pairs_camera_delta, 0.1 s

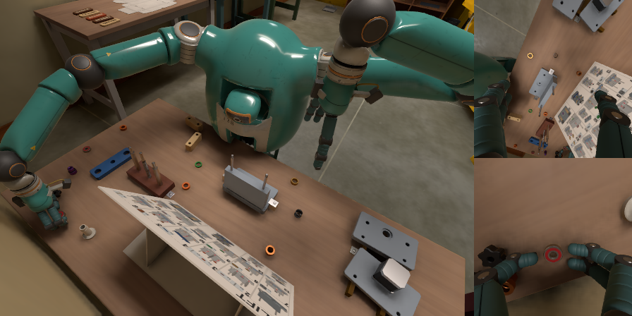R -540 175 706, -5 66 75, 58 63 -52, 40, tips 0 -29 129, 12 28 130, -12 28 130. L 175 -46 516, -6 66 75, -14 74 -66, 126, tips 0 75 145, 12 -74 147, -12 -74 147. Base. Camera 682, 6 -65 -75

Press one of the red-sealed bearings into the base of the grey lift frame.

R: position x=+0 y=+4 z=+4 grip=+1 thumb thumb_x=+0 thumb_y=+0 thumb_z=+0 index index_x=+0 index_y=+1 index_z=+1 middle middle_x=+0 middle_y=+1 middle_z=+1 | L: position x=+0 y=+0 z=+0
